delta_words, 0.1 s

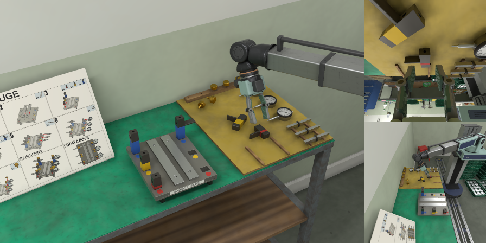R 237 857 1155, 23 87 -44, 88 0 47, 41. Base. Camera 926, -2 60 80, 100 3 0

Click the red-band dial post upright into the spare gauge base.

R down 10 tipaway 0 B500500500
